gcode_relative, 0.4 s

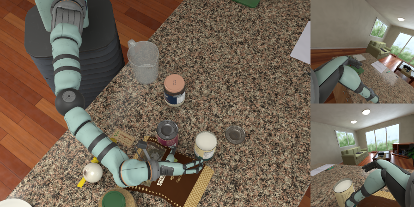R 361 -737 159, 62 59 -53, 75 -65 15, 81, tips 13 -10 103, 18 89 104, 3 90 105. L 366 80 408, 31 -83 -46, -91 -40 10, 81, tips 13 10 103, 18 -89 104, 3 -89 105. Camera 268 -1093 1205, 2 47 -88, 99 -15 -6

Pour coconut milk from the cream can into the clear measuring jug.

T1 G91 G1 X43.6 Y27.8 Z-46.8 A3.9 B6.1 C-3.9 S80.6
T2 G91 G1 X0.5 Y0.0 Z-0.1
